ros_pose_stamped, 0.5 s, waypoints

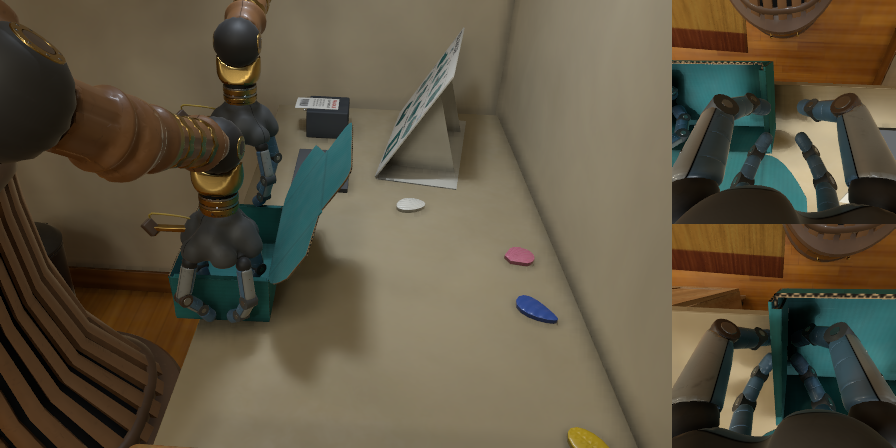R 458 -243 25, -1 -7 -100, 74 67 -5, 34, tips 0 -29 174, 26 1 174, 2 25 173, -26 -2 173. L 469 14 102, 0 -4 -100, -67 74 -3, 59, tips 0 39 179, 39 0 178, 1 -39 179, -39 0 179. Base. Camera 601 -1043 689, 4 85 -53, 100 -2 3
right_pose: {position: {x: 0.4578, y: -0.2427, z: 0.0251}, orientation: {x: 0.407, y: 0.913, z: -0.033, w: 0.010}}
right_gripper: {position: 0.0343}
right_thumb: {thumb_x: 0.0000, thumb_y: -0.0289, thumb_z: 0.1742}
right_index: {index_x: 0.0263, index_y: 0.0007, index_z: 0.1739}
right_middle: {middle_x: 0.0018, middle_y: 0.0250, middle_z: 0.1725}
right_ring: {ring_x: -0.0259, ring_y: -0.0022, ring_z: 0.1733}
left_pose: {position: {x: 0.4692, y: 0.0139, z: 0.1024}, orientation: {x: 0.359, y: -0.933, z: 0.017, w: 0.004}}
left_gripper: {position: 0.0589}
left_thumb: {thumb_x: 0.0000, thumb_y: 0.0392, thumb_z: 0.1791}
left_index: {index_x: 0.0388, index_y: -0.0001, index_z: 0.1782}
left_middle: {middle_x: 0.0006, middle_y: -0.0393, middle_z: 0.1785}
left_ring: {ring_x: -0.0387, ring_y: 0.0002, ring_z: 0.1790}
base: {forward: 0.0000, left: 0.0000, turn_left: 0.000}

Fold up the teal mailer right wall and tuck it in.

right_pose: {position: {x: 0.4569, y: -0.2414, z: 0.0230}, orientation: {x: 0.407, y: 0.913, z: -0.017, w: 0.006}}
right_gripper: {position: 0.0572}
right_thumb: {thumb_x: 0.0000, thumb_y: -0.0381, thumb_z: 0.1787}
right_index: {index_x: 0.0380, index_y: 0.0004, index_z: 0.1784}
right_middle: {middle_x: 0.0004, middle_y: 0.0386, middle_z: 0.1786}
right_ring: {ring_x: -0.0381, ring_y: 0.0003, ring_z: 0.1788}
left_pose: {position: {x: 0.4686, y: 0.0163, z: 0.0873}, orientation: {x: 0.360, y: -0.933, z: -0.001, w: -0.001}}
left_gripper: {position: 0.0728}
left_thumb: {thumb_x: 0.0000, thumb_y: 0.0398, thumb_z: 0.1791}
left_index: {index_x: 0.0496, index_y: 0.0008, index_z: 0.1828}
left_middle: {middle_x: -0.0015, middle_y: -0.0532, middle_z: 0.1835}
left_ring: {ring_x: -0.0394, ring_y: 0.0003, ring_z: 0.1791}
